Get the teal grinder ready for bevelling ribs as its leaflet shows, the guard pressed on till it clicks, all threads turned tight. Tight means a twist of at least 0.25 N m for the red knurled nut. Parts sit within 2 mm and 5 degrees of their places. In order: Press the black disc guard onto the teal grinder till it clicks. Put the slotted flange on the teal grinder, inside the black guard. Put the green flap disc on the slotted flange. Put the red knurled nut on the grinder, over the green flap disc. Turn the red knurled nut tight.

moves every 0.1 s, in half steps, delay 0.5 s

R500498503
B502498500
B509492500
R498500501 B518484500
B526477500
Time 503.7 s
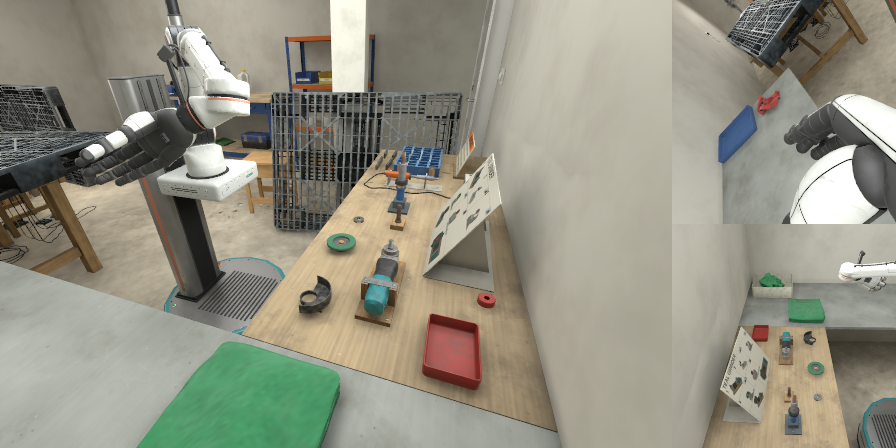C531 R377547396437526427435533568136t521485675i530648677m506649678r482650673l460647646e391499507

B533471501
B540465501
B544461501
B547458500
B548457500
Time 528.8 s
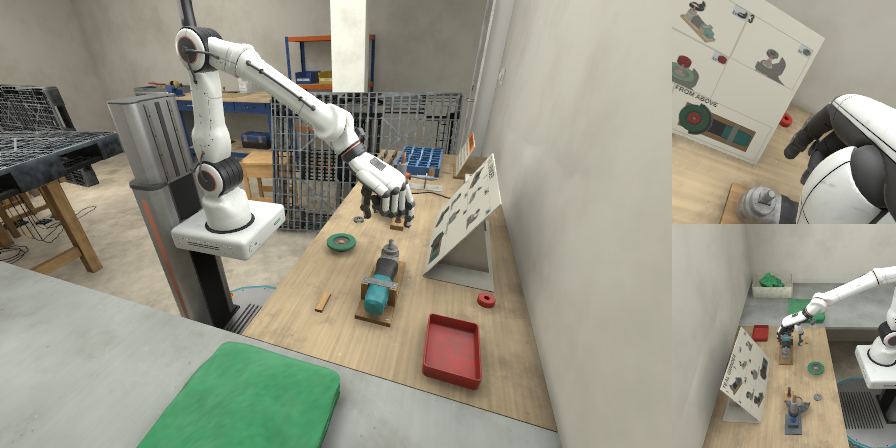C531 R532607440508599510582499442075t522502677i521634678m509562605r486557593l470555584e409502485

R504500530523528507500
R504500530523528507500
R504502533523530510500
R504504533522530511500
R504504533520530509500
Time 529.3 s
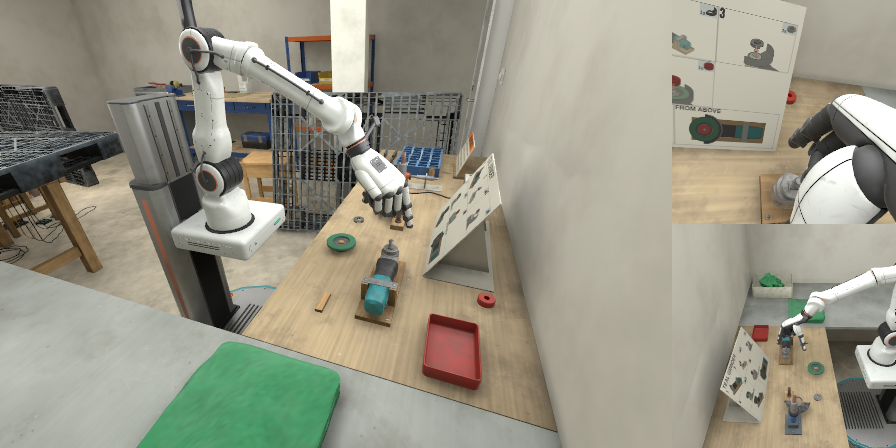C531 R533606450510594532561520423098t521484675i521647677m509562605r486557593l470555584e412502484

R503504536519530511500
R503504536519530511500
R503506536519530513500
R503506536517530515500
R503506536516532513500
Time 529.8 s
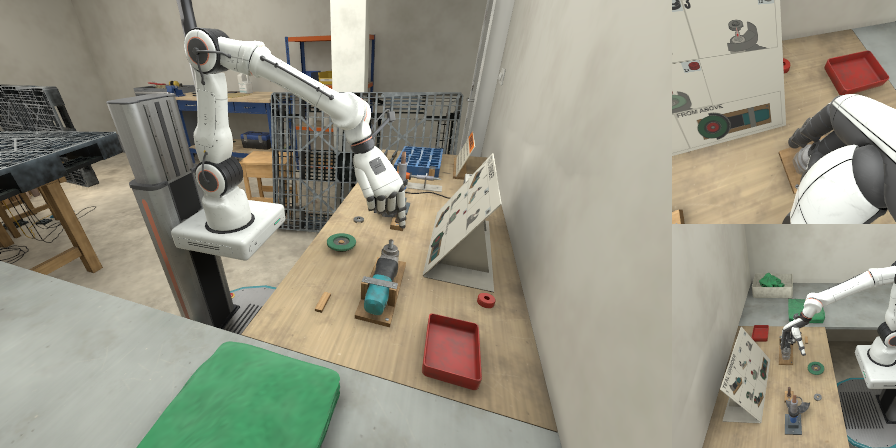C531 R535607460515587547535540415098t521485675i521647677m509562605r486557593l470555584e416503484

R502508537516532513500
R502508537514530514500
R505508537513530516500
R505508537511532517500
R503508539511532517500
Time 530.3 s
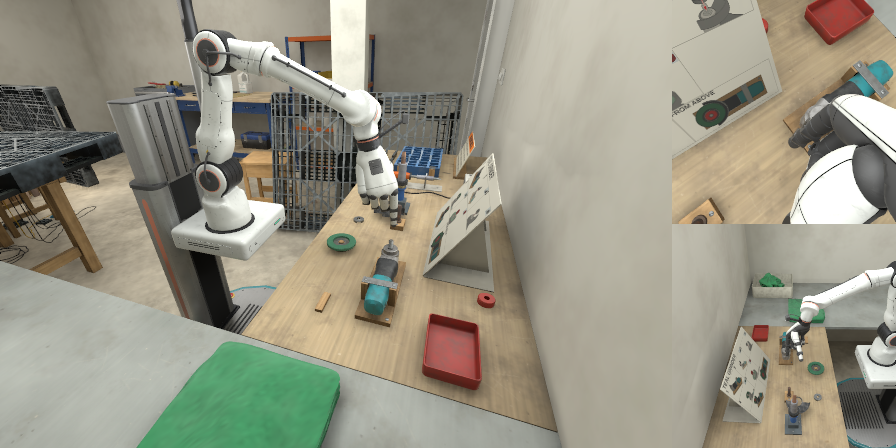C531 R537608469520581555507555417098t521485675i521647677m509562605r486557593l470555584e422504484

R503508539508532517500
R502510537508532517500
R503508536507532518500
R503510536507532518500
R503510539504532517500
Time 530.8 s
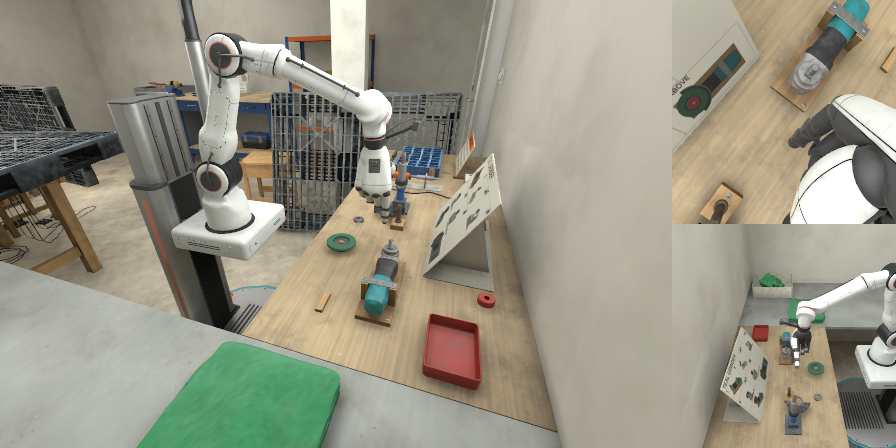C531 R538610479527578557474562427098t521485675i521647677m509562605r486557593l470555584e429506484

R503510536502532519500
R503508536502532519500
R504510533501530517500
R503512536499532518500
R504510533499532518500
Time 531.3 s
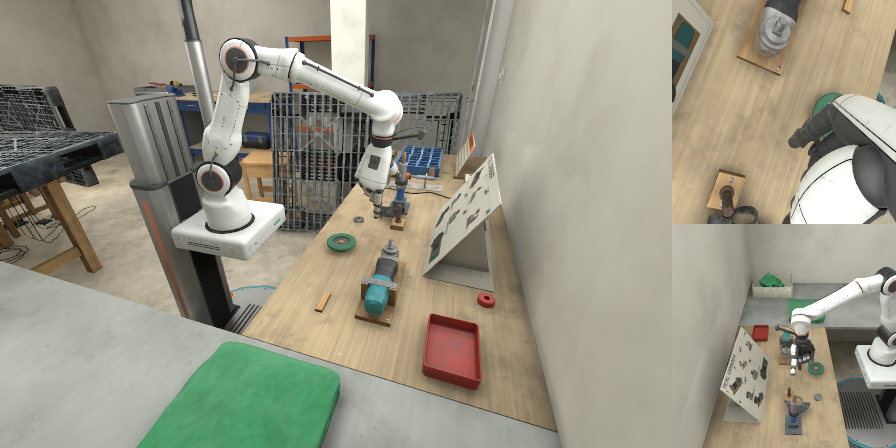C531 R540613489532580552443559444098t521485675i521647677m509562605r486557593l470555584e438509486

R502510532498532517500
R504510530497532518500
R504512530497530518500
R504512527495530517500
R503510526495532517500
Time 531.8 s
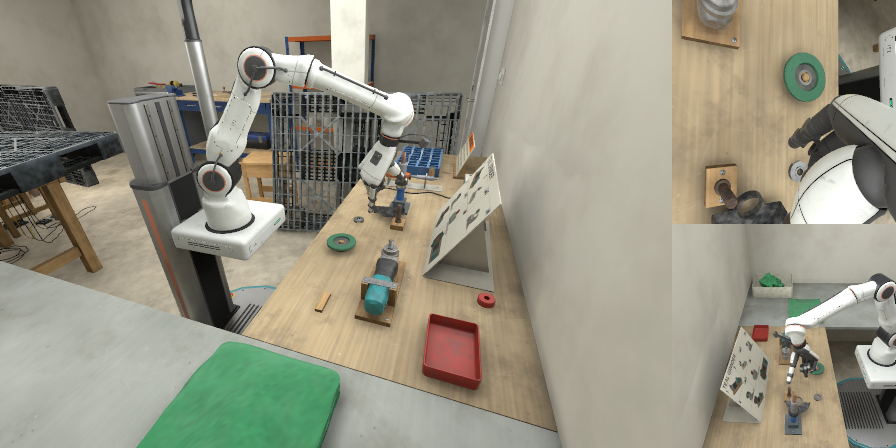C531 R542617499531586541419547465098t521485675i521647677m509562605r486557593l470555584e448515489

R503510526494532518500
R503512526494530518500
R503512523493530516500
R502510519493528513500
R503508516494522512500
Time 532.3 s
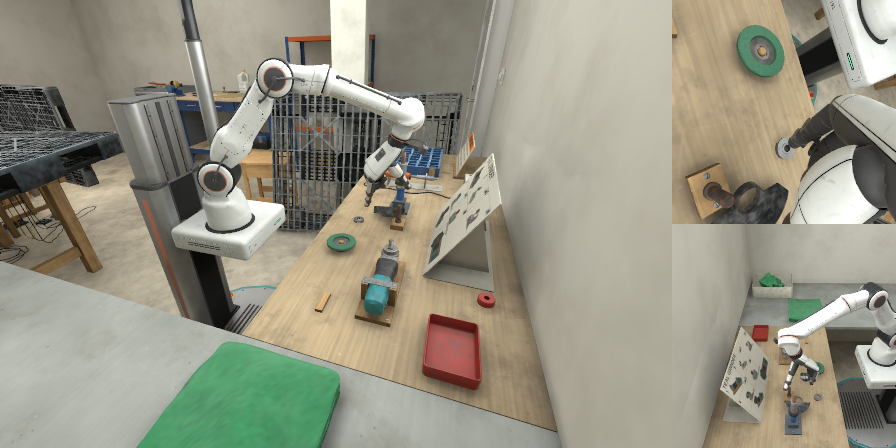C531 R543621507526593527404528494098t521485675i521647677m509562605r486557593l470555584e458522492

R502506512496518511500
R501502507497510505500
R498500501500504500500
hold
hold
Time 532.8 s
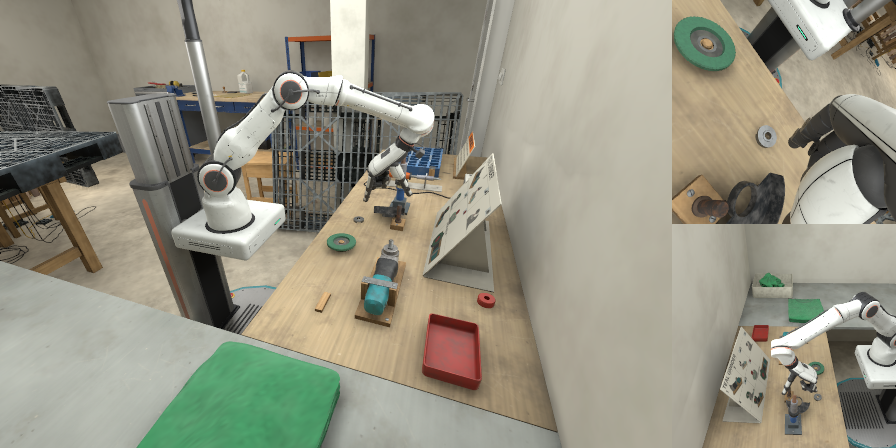C531 R544624512517597514403515517098t521485675i521647677m509562605r486557593l470555584e467531494

R497498500500500500500
R501500502500504500500
R507506505503508500500
R511522507504514499500
R512544508504520502500
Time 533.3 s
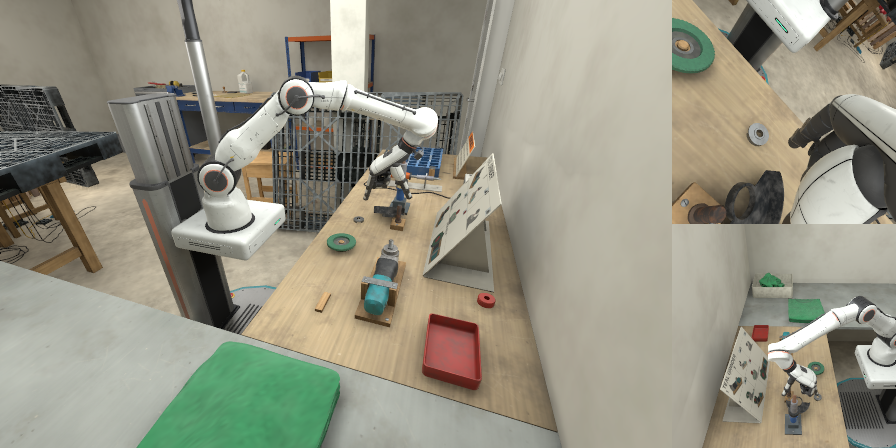C531 R544625513514598512403511523098t521485675i521647677m509562605r486557593l470555584e468532494

R508554507504518505500
R504552502503512503500
R500540500503508500500
R497528500
R497514500502500499500
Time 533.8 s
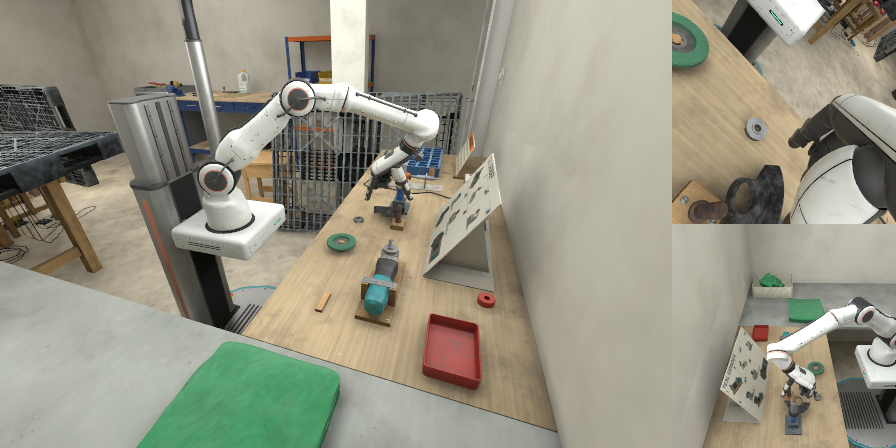C531 R547630515514598512406510534098t521485675i521647677m509562605r486557593l470555584e471536494

hold
hold
hold
hold
R497498497
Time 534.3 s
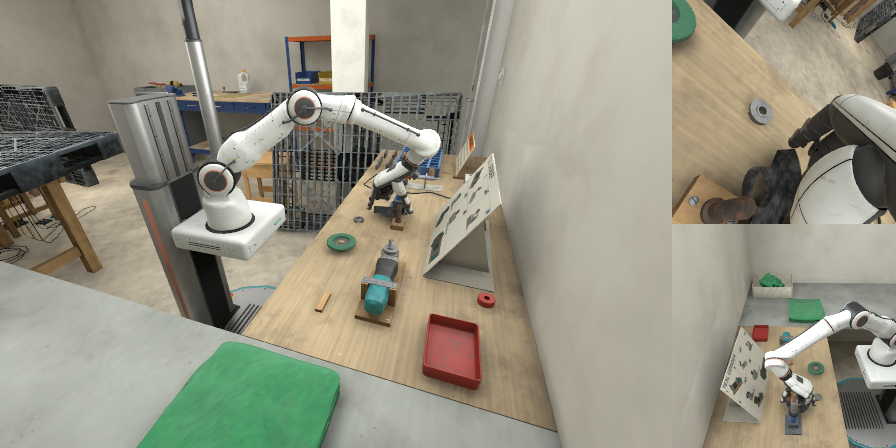C531 R547640516513598512409507540098t521485675i521647677m509562605r486557593l470555584e474540493

hold
R497498497
hold
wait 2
Rt500505501i500495501
hold
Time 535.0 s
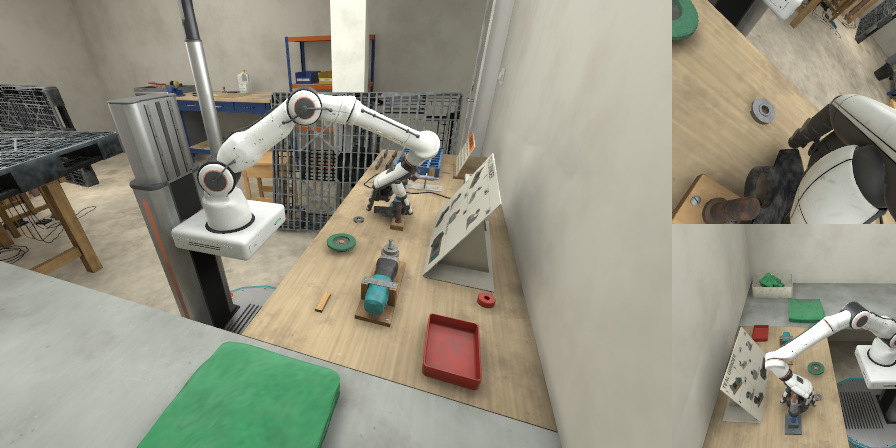C531 R547641516513598513408507540098t521485675i521647677m509562605r486557593l470555584e474540493

Rt500504501i500496501
Rt500507502
Rt500521504i500490502m500500496r500500497l500501497
Rt501533505i501478504m500499495r500500496l501501496
R498498501t500534504i501474503m500500495r500500496
R498496501t499533503i500474503m500500495r500500496l501501496
R498490501m500500496r500500496
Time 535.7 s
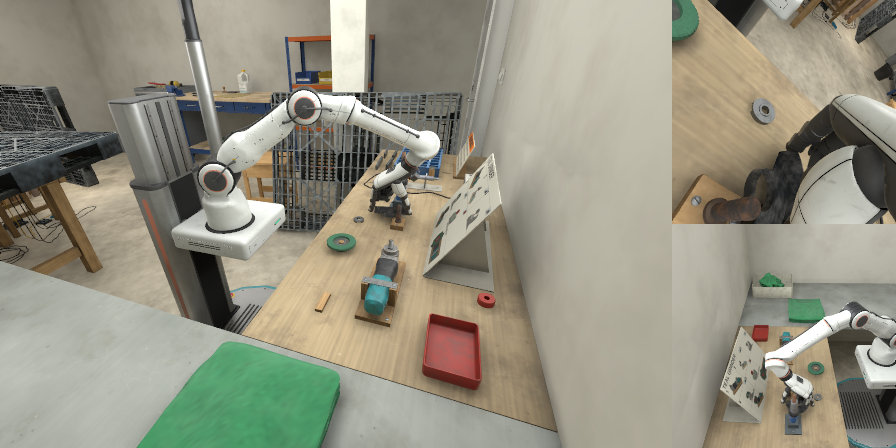C531 R547641515513598513408507540091t521487676i521638679m509562605r486557593l470555584e474540493

R500486500m500500496r500501496l501501497
R499478498t500533503i500476503m500500496r500501496l500501497
R496472498m500500496r500501496l500501497
R497466500m500500496r500501496l500501497
R497466500500498500500
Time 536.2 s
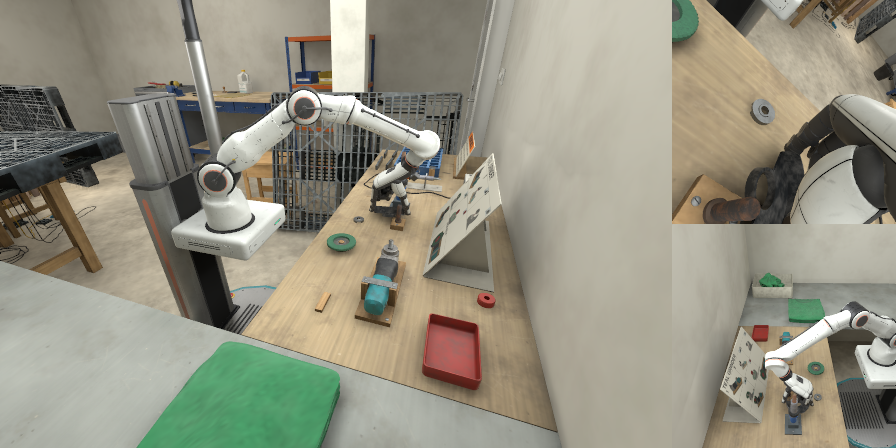C531 R547640515513598513408507540085t522492677i522635680m509562598r486557588l470557579e474539493

R496472498499492498500t501533503m500501497r499502498l500501498
R497478497496484495500
R497476497495476491500
R496474495494470489500m500501499r500501499
R494472492494468489500
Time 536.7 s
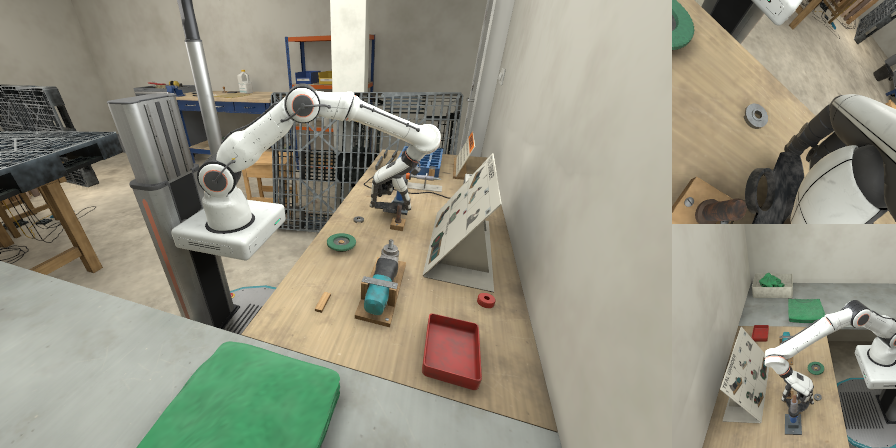C531 R548634516513598513408507539085t521492677i522634680m509562592r486559582l470558574e472537493

R494470489492466491500
R494470487492464491500
R496470485492464493500
R495472481491464495500
R495472478491464495500
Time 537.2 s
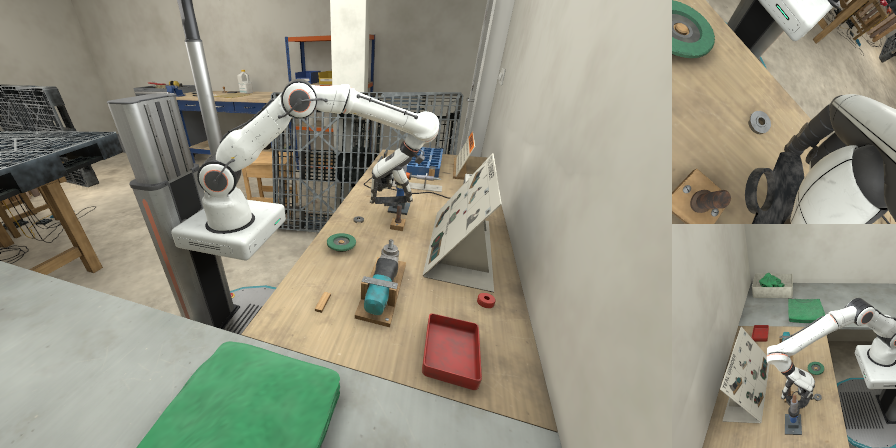C531 R547627515518598512403515520085t522492677i522634680m509563589r486561580l469559573e469533496

R493474475491464495500
R495474471492464496500
R493476469490464498500
R494476467490464498500
R492478465490464500500
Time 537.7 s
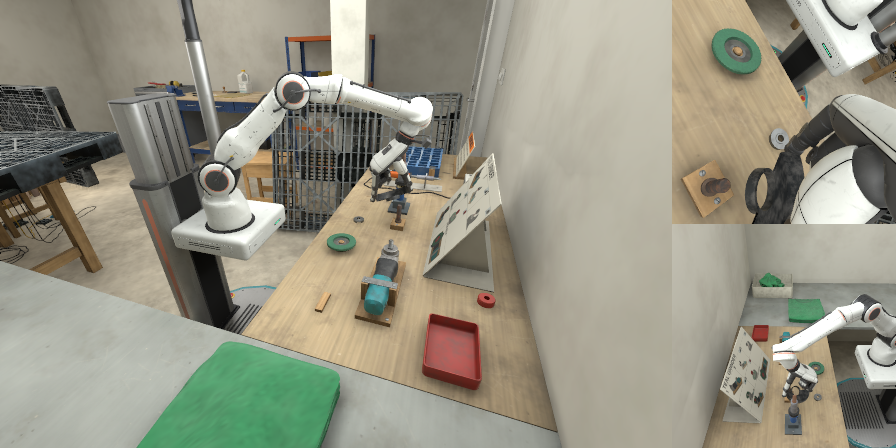C531 R547620511521597513404522485085t522492677i522634680m509564589r486561580l469559572e464528498

R493478462488464502500
R494480461488466502500
R494482458490466503500
R493484457489464506500
R492484455489464506500
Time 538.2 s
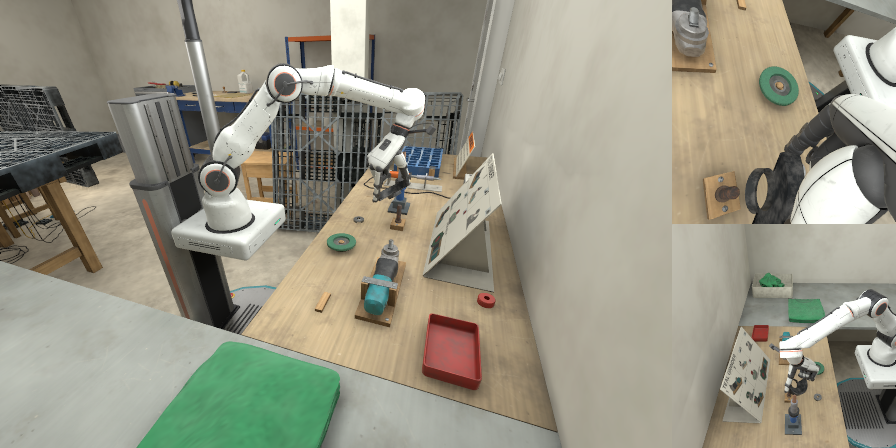C531 R545614503519597513416523451085t522492677i522634680m509564589r486561580l469559572e458522498

R492484455489466506500
R493486454488466507500
R494490451486466509500
R494490451489466509500
R492490452490466510500
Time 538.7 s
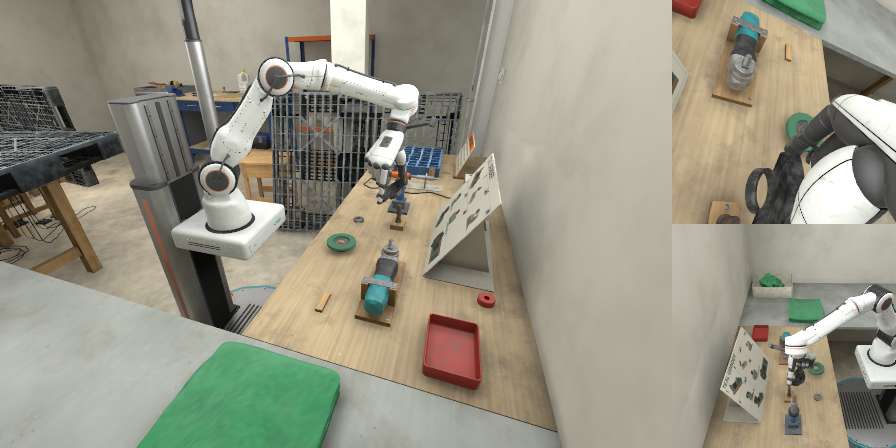C531 R544609492512599509437515424085t522492677i522634680m509564589r486561580l469559572e453518497

R492490452489466512500
R492494452489468512500
R492494452489468512500
R492496452490468513500
R493498454490466513500
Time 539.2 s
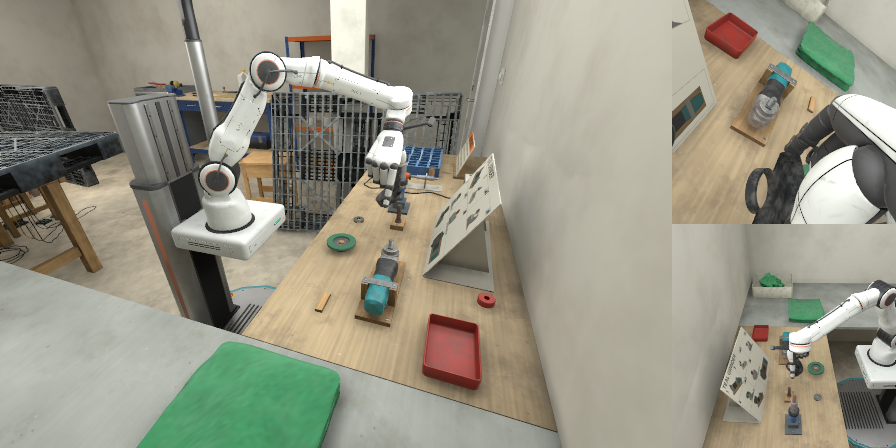C531 R542607479502600503465503407085t522492677i522634680m509564589r486561580l469559572e448515495

R493498457491466515500
R492498455491468515500
R492500455491468515500
R493500459490468513500
R493502459491466515500
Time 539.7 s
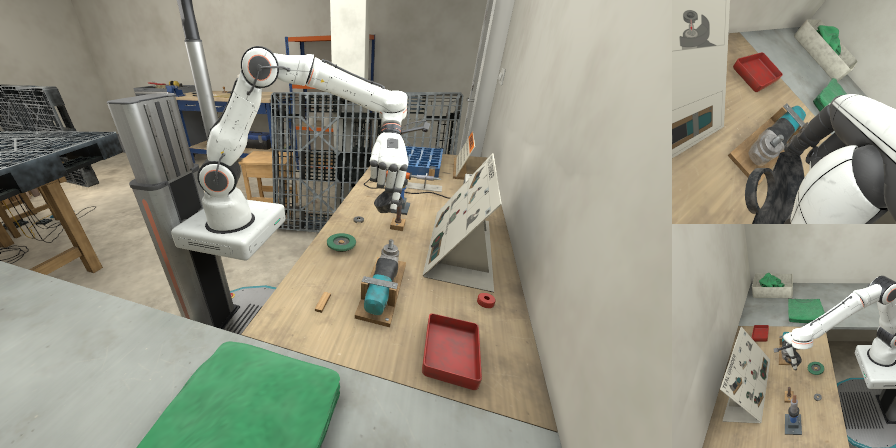C531 R540606464489599491499491400085t522492677i522634680m509564589r486561580l469559572e444512493

R493504459491466515500
R493504462493468513500
R492506465494468515500
R492506465494466515500
R494506467494466512500t501534503i500478502
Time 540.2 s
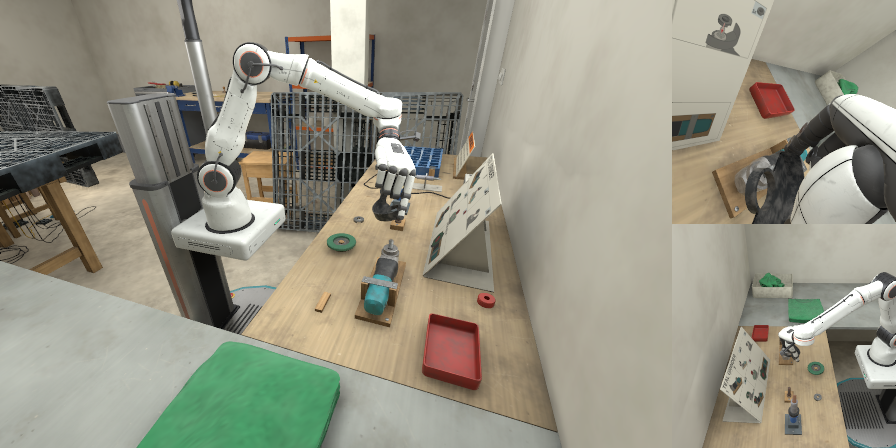C531 R538606453479596480529487405085t522492677i522634680m509564589r486561580l469559572e440510490

R493506469494466512500
R493508472494466512500
R493510475496466511500
R491510476497464513500
R492510481498466510500
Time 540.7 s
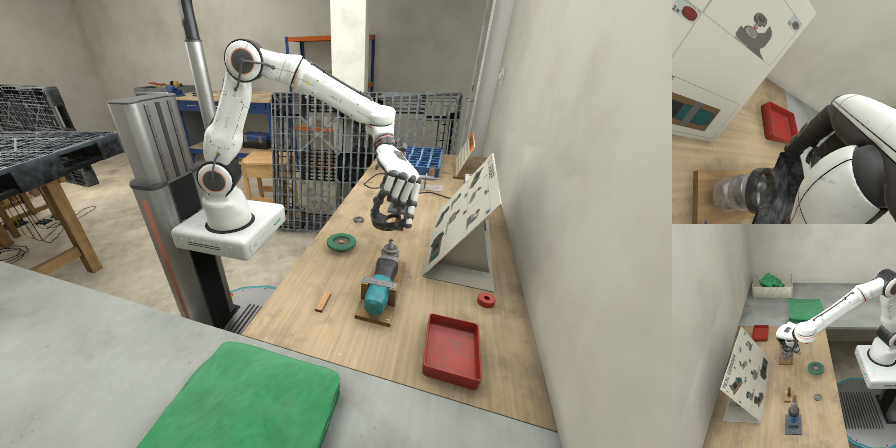C531 R536608442473591467559488420085t522492677i522634680m509564589r486561580l469559572e435508488

R493510485498468510500
R494508489498472507500
R495506491499476506500
R495504494500484503500
R497502497500490500500
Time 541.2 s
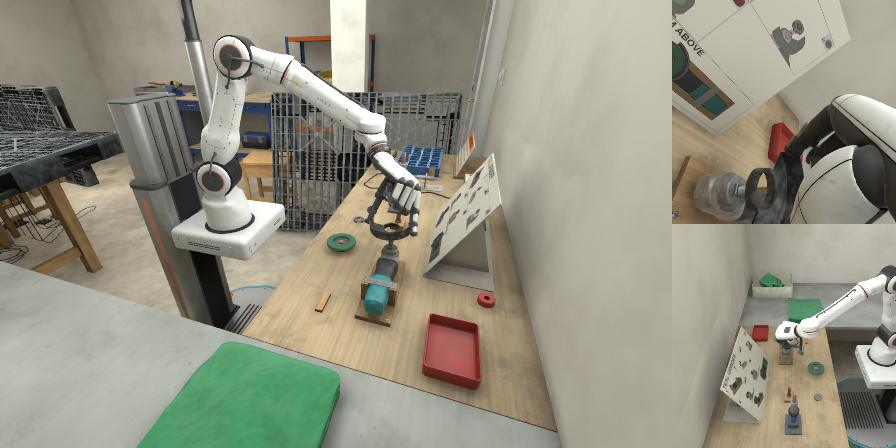C531 R535611435475586455583495444085t522492677i522635680m509564589r486561580l469559572e429506486

hold
hold
hold
R503500500500498500500
R507506499498498501500
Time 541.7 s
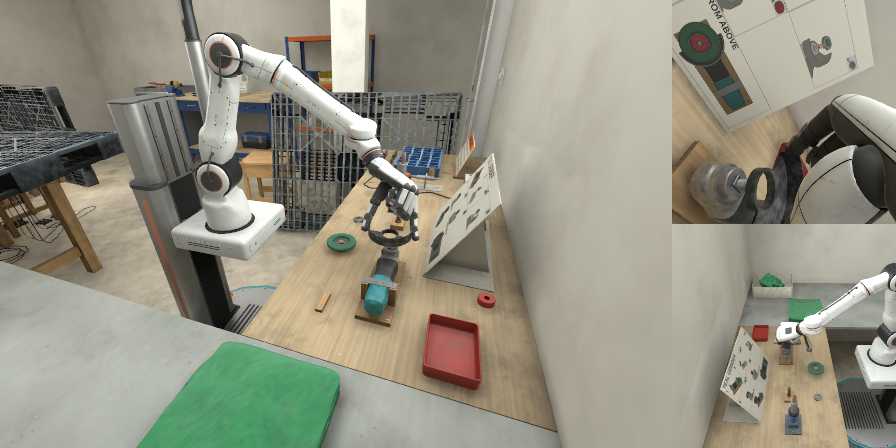C531 R534613432480583449593500464085t522492677i522635680m509564589r486561580l469559572e426505485

R507514499
R500518500
R497520500
R497522500
R497518500
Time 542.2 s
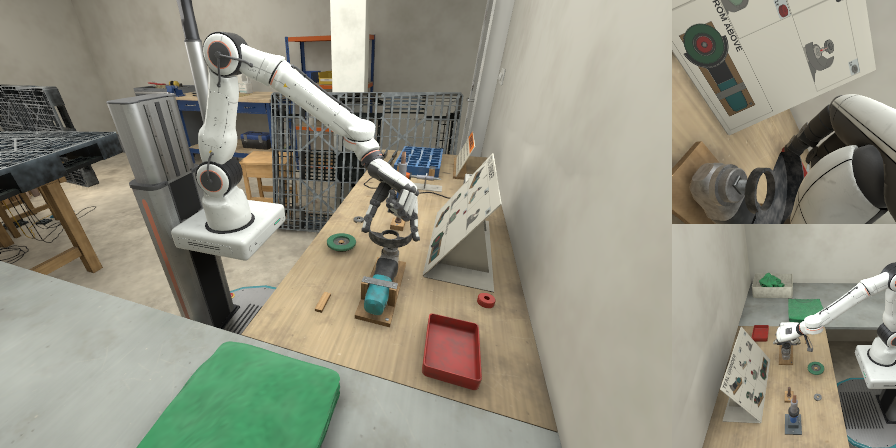C531 R535615432481583448594500466085t522492677i522635680m509564589r486561580l469559572e427505485

R497514500
R498512501
R500510500t499534503
R499508498
R497506500
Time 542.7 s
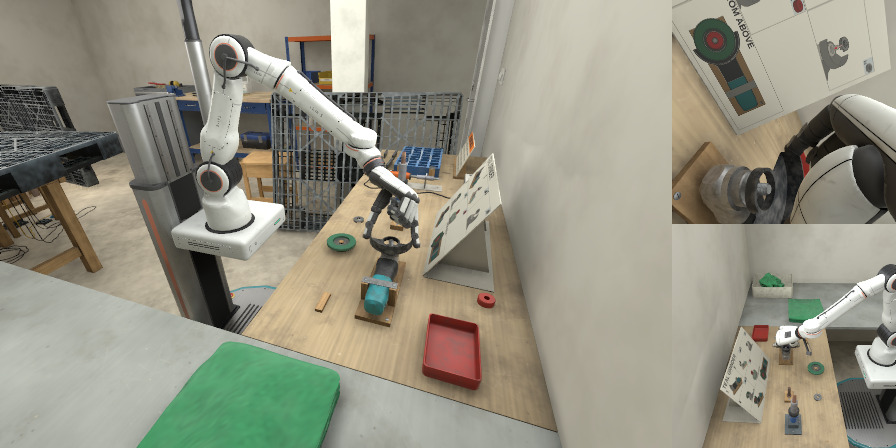C531 R536620432481583448594500465085t522492677i522635680m509564589r486561580l469559572e430506484

R497506500
R497504500
R497502500
hold
hold
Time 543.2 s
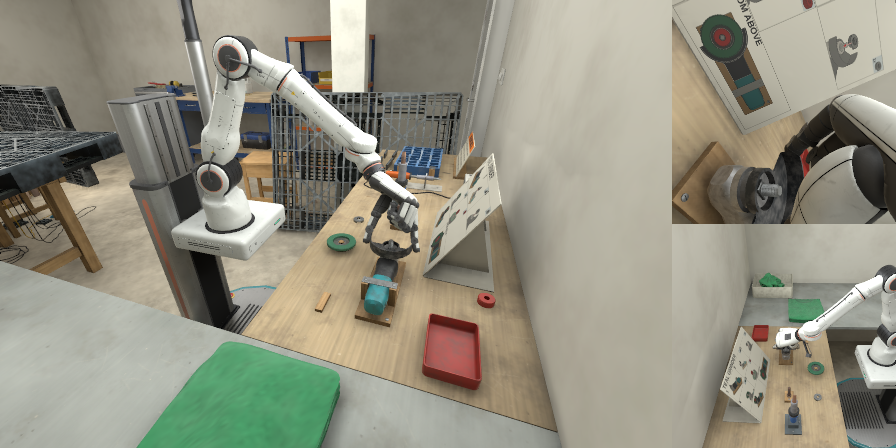C531 R536624432481583448594500465085t522492677i522635680m509564589r486561580l469559572e432507484

R497502500t500544502i501468502
R499506498t500547502i501466503
R497512497
R495514497i501466502
R495518497
R495522494
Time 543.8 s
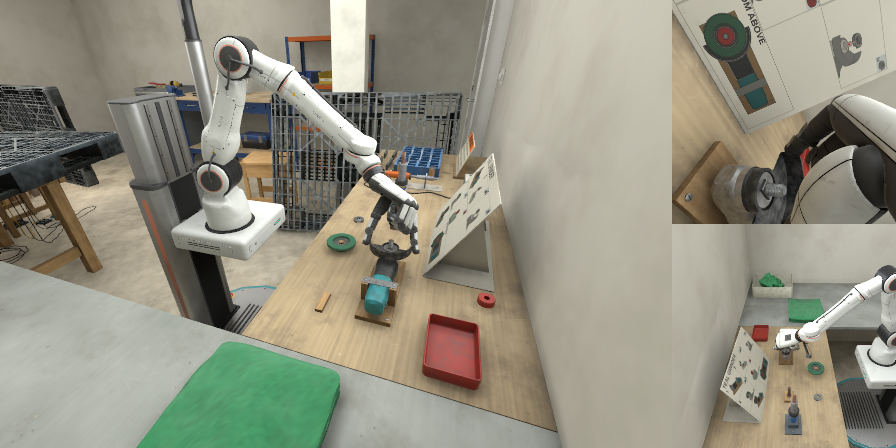C531 R536625432481583448594500466085t522492677i522635680m509564589r486561580l469559572e433507484

R494524492
R494526492t503545502i502463502
R492528491
R494530489
R491530489501500504500
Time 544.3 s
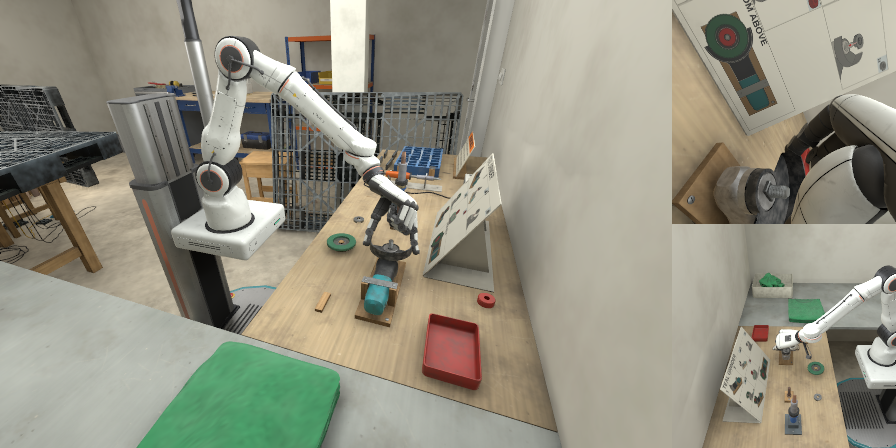C531 R536626432482583447594499466085t519492677i521634680m509564589r486561580l469559572e434507484

hold
hold
R490526488t503535504i502474503
R491524489t501512503i501492502
R491520489t500499500i500501500
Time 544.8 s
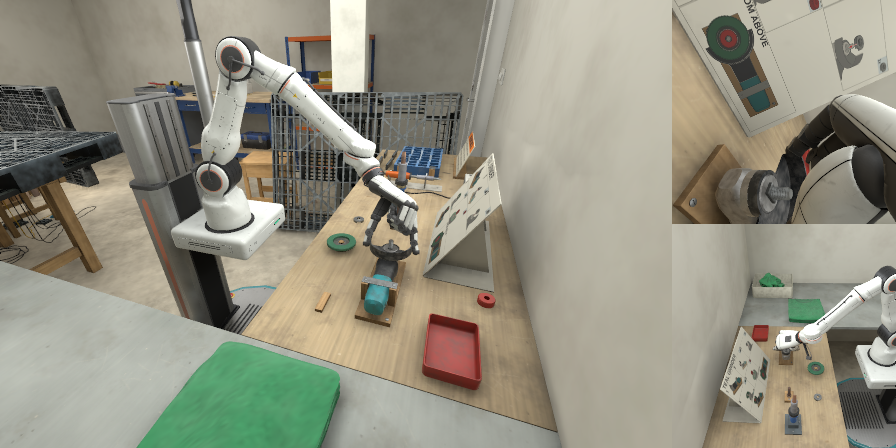C531 R536626432483583447594498466086t518491676i519632680m509564589r486561580l469559572e434508484

R491516489t500499500i500502499
R492506491t500499500i500502499
R493496495i500502499
R493492495t500497499i500506498m500499503r500499502l500499502
R493486495t501497499i500511497m500499508r500498506l500499504
R495476497t502498500i500515496m500497510r500498505l500498504
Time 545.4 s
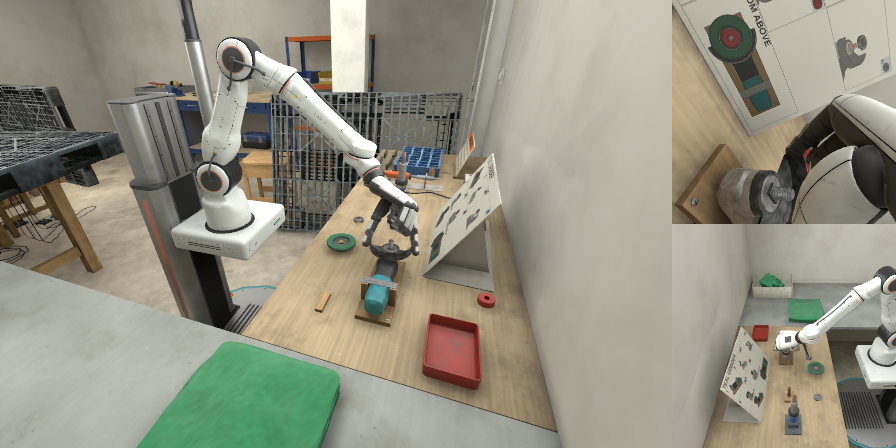C531 R536628432481583447594500466089t518488676i519634680m509564589r486561580l469559572e435508484

R496468498i500516495m500499510r500498509l501498507
R498460501i501508498m500500508l501498506
R498456501t501501500i501500500r500499506l500501504
R498470501i500497501m500501503r500500503l501500502
R499488498l501500502
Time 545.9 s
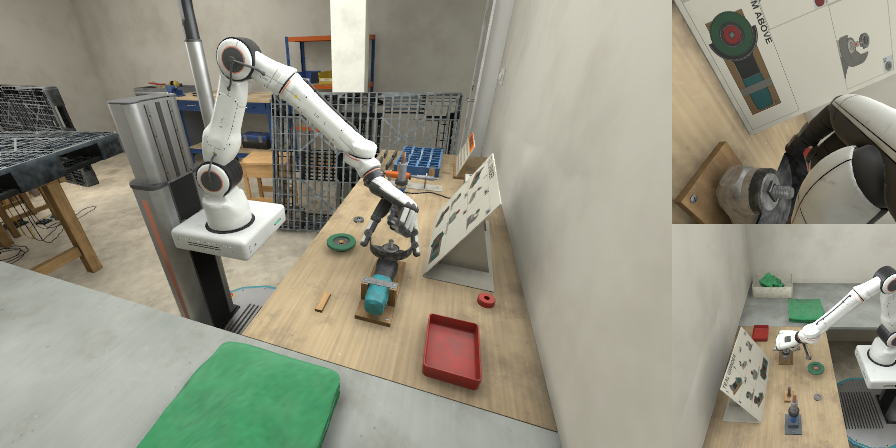C531 R536625431481583447594500466098t520483675i521643678m509562596r486559585l469558576e433507484

Rm500500501
Rl500499502
hold
hold
hold
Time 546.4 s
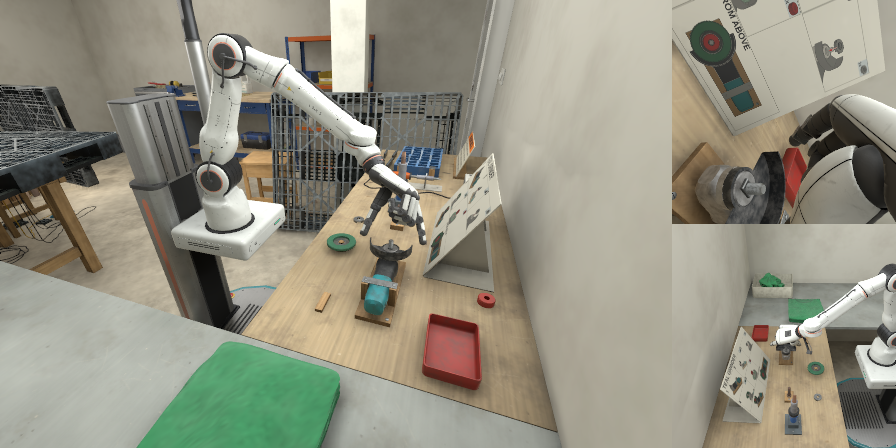C531 R536617432481583448594500466100t521484675i521649676m509562605r486557593l470556583e428506485

R498500501
hold
hold
hold
hold
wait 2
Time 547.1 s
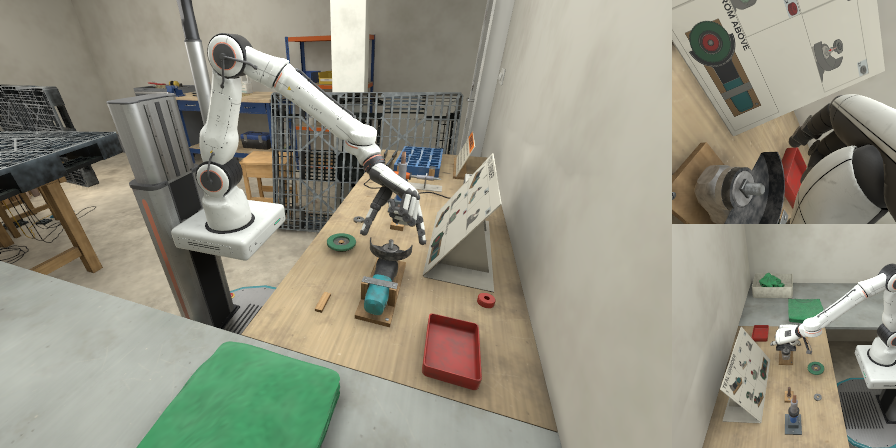C531 R536617432481583448594500466100t521484675i521648676m509562606r486557593l469555585e429506485

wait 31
R493494513503502495500t500505502i500495502
R487490531508506488500t500513502i500487502
R482488554512508483500t500517501i500483501
R476488569512508480500t500512500i500488500
R473490581516508479500t500509500i500490500
R470492594519508479500t500511500i500488500
R469496595519506479500t500513500i500488500
R470500599521504481500t500511500i500489499
R468504598521502485500t500509499i500488489
